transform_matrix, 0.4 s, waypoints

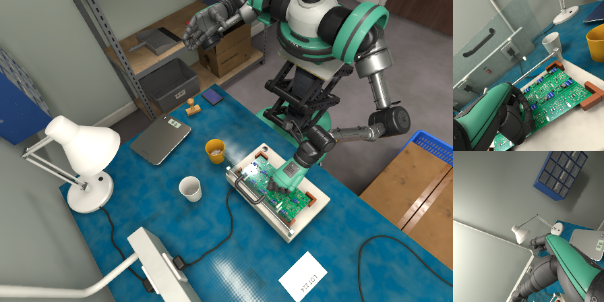R 537 -50 427, 63 77 9, 77 -60 -21, 96, tips 15 -12 123, 21 106 124, 4 106 125, -13 107 122, -28 104 102. L 608 320 70, 7 -4 -100, -99 8 -7, 0, tips 17 -38 106, 19 -54 107, 7 -45 63, -10 -43 56, -22 -41 51. Camera 903 485 831, -30 -43 -85, -73 68 -9
right matrix: 0.111 0.769 0.629 0.537 -0.202 -0.602 0.772 -0.050 0.973 -0.213 0.088 0.427; gripper: 0.096; thumb: 0.015 -0.012 0.123; index: 0.021 0.106 0.124; middle: 0.004 0.106 0.125; ring: -0.013 0.107 0.122; little: -0.028 0.104 0.102
left matrix: -0.078 -0.995 0.068 0.608 -0.996 0.075 -0.043 0.320 0.037 -0.071 -0.997 0.070; gripper: 0.000; thumb: 0.017 -0.038 0.106; index: 0.019 -0.054 0.107; middle: 0.007 -0.045 0.063; ring: -0.010 -0.043 0.056; little: -0.022 -0.041 0.051

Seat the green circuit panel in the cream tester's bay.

right matrix: 0.110 0.770 0.629 0.537 -0.203 -0.602 0.772 -0.050 0.973 -0.213 0.089 0.427
left matrix: -0.078 -0.995 0.068 0.606 -0.996 0.075 -0.043 0.320 0.038 -0.071 -0.997 0.073; thumb: 0.017 -0.036 0.106; index: 0.019 -0.055 0.107; middle: 0.007 -0.045 0.062; ring: -0.010 -0.043 0.055; little: -0.021 -0.041 0.051
